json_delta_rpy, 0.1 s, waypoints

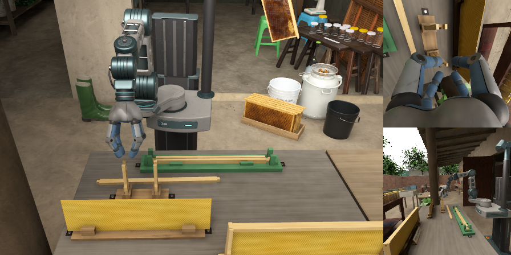R 616 -69 191, 44 5 -89, 69 -66 30, 35, tips 0 -27 157, 27 0 158, 0 27 158, -27 0 158. Base. Camera 1444 183 833, -84 -5 -54, -7 100 2

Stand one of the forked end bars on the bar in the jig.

{"arm": {"position": {"x": 8.3, "y": -10.9, "z": -6.6}, "rotation": {"roll": -1.4, "pitch": -0.1, "yaw": 2.4}, "thumb": {"thumb_x": 0.0, "thumb_y": 0.0, "thumb_z": -0.6}, "index": {"index_x": -0.3, "index_y": 0.0, "index_z": 0.3}, "middle": {"middle_x": 0.0, "middle_y": -0.1, "middle_z": 0.3}, "ring": {"ring_x": -0.4, "ring_y": 0.0, "ring_z": 0.6}}}
